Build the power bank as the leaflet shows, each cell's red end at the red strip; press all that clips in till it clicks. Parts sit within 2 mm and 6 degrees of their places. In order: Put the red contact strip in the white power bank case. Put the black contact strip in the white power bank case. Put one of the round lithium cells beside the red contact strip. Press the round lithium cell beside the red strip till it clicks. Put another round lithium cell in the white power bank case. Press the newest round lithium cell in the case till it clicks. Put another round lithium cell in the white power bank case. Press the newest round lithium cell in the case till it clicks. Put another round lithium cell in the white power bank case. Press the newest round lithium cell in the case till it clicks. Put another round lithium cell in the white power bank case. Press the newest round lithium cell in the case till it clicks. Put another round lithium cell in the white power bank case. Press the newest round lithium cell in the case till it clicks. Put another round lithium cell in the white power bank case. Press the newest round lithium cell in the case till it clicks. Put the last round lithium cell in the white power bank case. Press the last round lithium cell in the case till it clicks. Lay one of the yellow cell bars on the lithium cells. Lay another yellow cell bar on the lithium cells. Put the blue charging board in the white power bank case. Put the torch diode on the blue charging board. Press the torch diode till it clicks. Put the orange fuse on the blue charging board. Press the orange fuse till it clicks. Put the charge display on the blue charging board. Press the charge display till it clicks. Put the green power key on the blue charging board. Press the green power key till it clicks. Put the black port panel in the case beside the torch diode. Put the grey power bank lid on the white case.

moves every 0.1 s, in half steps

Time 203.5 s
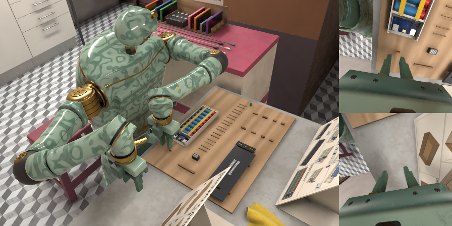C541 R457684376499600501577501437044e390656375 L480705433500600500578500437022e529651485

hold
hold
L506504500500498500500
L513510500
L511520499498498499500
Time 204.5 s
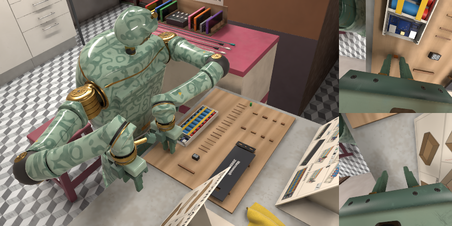C541 R457684376499600501577501437044e390656375 L482711433500600500579499439022e530656485

hold
hold
L497498501500500500477
hold
L499500502
hold
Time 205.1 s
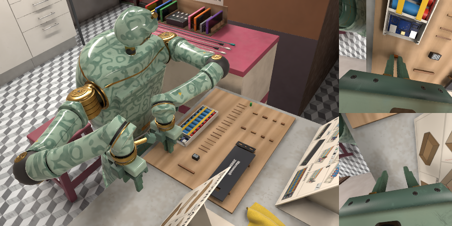C541 R457684376499600501577501437044e390656375 L482711433500600500579500439010e530656485

hold
hold
L501488503
L506476506501500498500
L525460521501502490500
L543452535502502480500
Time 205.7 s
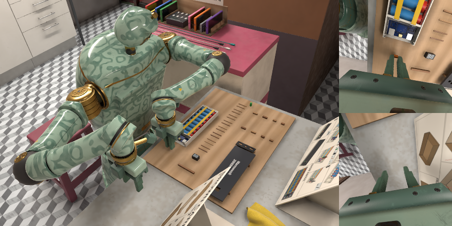C541 R457684375499600501577501437044e390656375 L483708434502600500579498438010e532651487

L559468546503504472500
L563492547503504470500
L547508536503502478500
L527514521502502486500
L512508510
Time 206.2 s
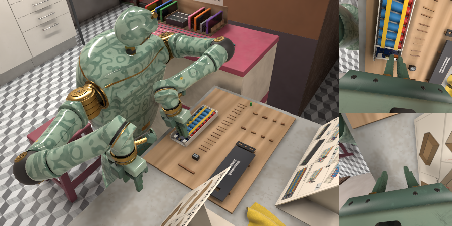C541 R457684376499600501577501437044e390656375 L497704445524597501574482436010e535642493

hold
L499500502
hold
hold
L500506500
L500514500
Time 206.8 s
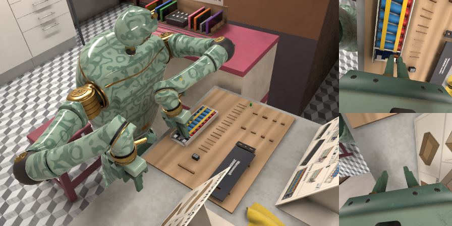C541 R457684376499600501577501437044e390656375 L498705445525597501574482436010e536642493

L500516500
L500516500498500499500
L500512500
L499506502
L497502501
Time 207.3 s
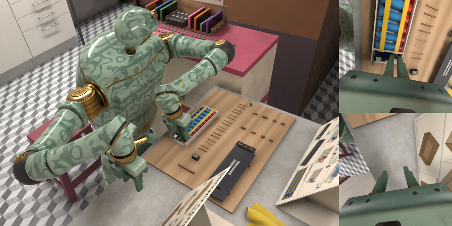C541 R457684376499600501577501437044e390656375 L498709445525597500574481436010e536645492

L496502501
L494500500
hold
L496500501e501508498
L497502501499500502500
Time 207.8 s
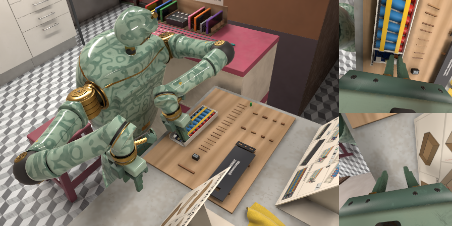C541 R457684376499600501577501437044e390656375 L497709445525597501574481436010e535646492

L499500502495500509500
L502500501491502516500
L504500501488502519500
L504500501488502519500
L501500503492500512500
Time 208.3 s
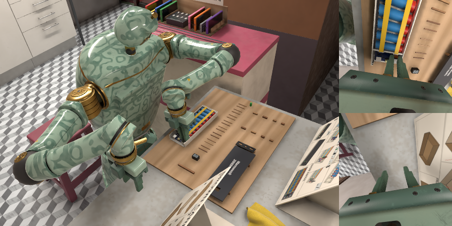C541 R457684376500600501577501437044e390656375 L497709445512599492576486436010e543652498

hold
hold
hold
hold
L499500502500500500510
L499500502500500500504
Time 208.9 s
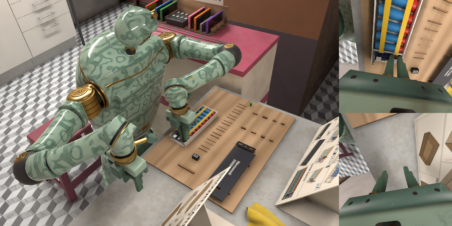C541 R457684376499600501577501437044e390656375 L497709445510599490576486437020e544653499

L499496502
L499490502
L494488505506500506500
L489492509516502516500
L489502509515502518500
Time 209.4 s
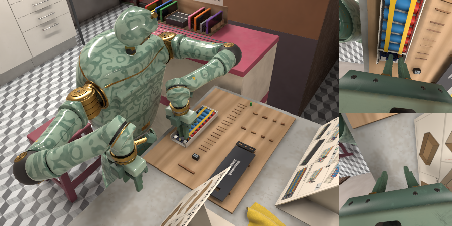C541 R457684376500600501577501437044e390656375 L496707446504600496576494436014e544652499

L494510506
L499516504
L499520502502500501500
L502522501502500501500
hold
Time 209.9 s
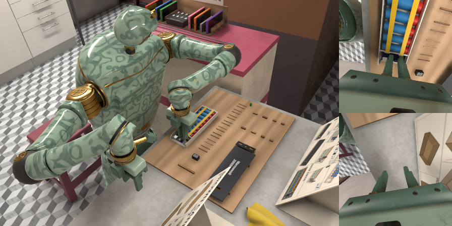C541 R457684376500600501577501437044e390656375 L495709447500600499576499435013e544654499

L502514501
L502502501
L501486503
L499472502e499486502
L497470501
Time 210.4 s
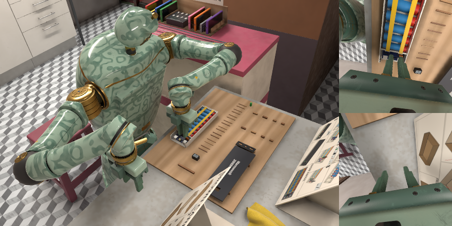C541 R457684376499600501577501437044e390656375 L495705447500600500576500435014e544652499

hold
L500496500
hold
L499498502
hold
L500500500
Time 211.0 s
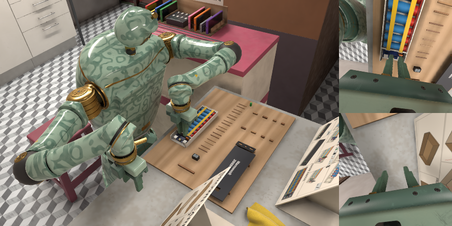C541 R457684376499600501577501437044e390656375 L495704447500600500576500435014e544651500

L503508497500498500500
L504516495500496500500
L503516497500496500500
L501514498
L500516500
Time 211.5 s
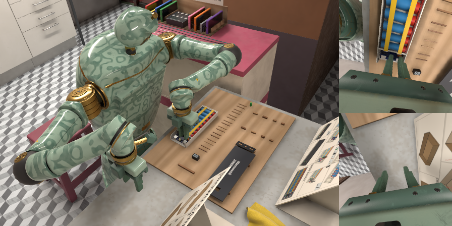C541 R457684376499600501577501437044e390656375 L496708446500600500578500437014e544653499

L499516502
L499516502
L499524502
hold
hold
hold
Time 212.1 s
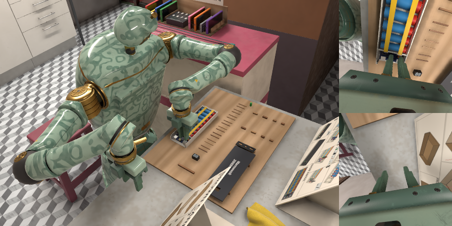C541 R457684376500600501577501437044e390656375 L496709446501600499578499437013e544654499

hold
L499512502
L499502502
L499496502
L499486502
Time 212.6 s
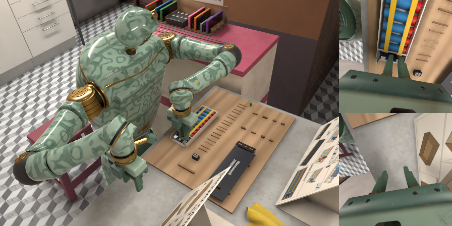C541 R457684375499600501577501437044e390656375 L496708446500600500578500437014e544654499

L499476502
L500474500
L500482500
hold
hold
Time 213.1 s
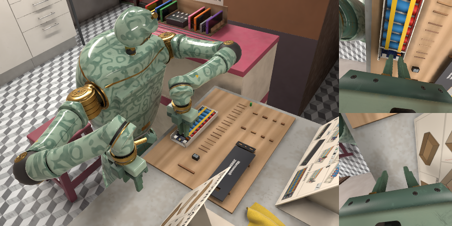C541 R457684376499600501577501437044e390656375 L496704446500600500578500437014e544650500

hold
L501492492500500500523
L505486478
L511488451
L518496424500498500500e468516461
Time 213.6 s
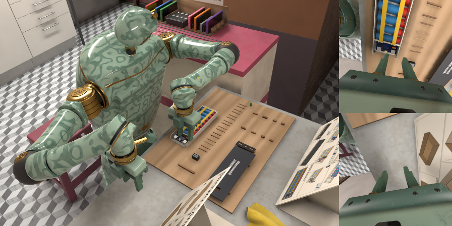C541 R457684376499600501577501437044e390656375 L498702438500600500578500437037e541650497

L519502414
L520508418
L516514442
L508518469
L504510489497498497500
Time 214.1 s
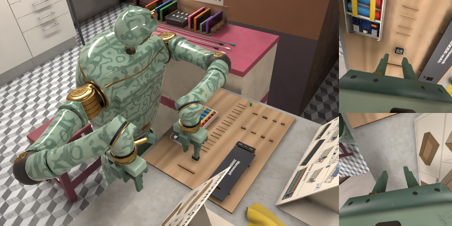C541 R457684376499600501577501437044e390656375 L502705422500600501579501438037e532655487

L501504498
L498500499498500499500
hold
L500500500
L506504500
L513510500
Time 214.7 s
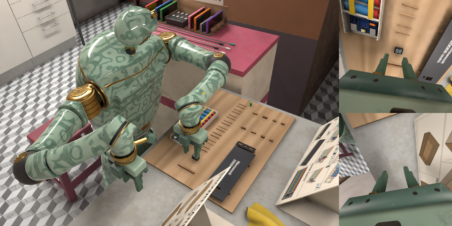C541 R457684376500600501577501437044e390656375 L503706422500600500579500438037e532655487

L510518501
L504526501
L502522501
L499512502
L499504502
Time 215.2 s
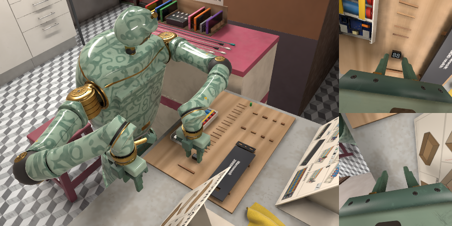C541 R457684376499600501577501437044e390656375 L505711422500600500579500438037e533659487

hold
hold
L500498500499500502476
hold
hold
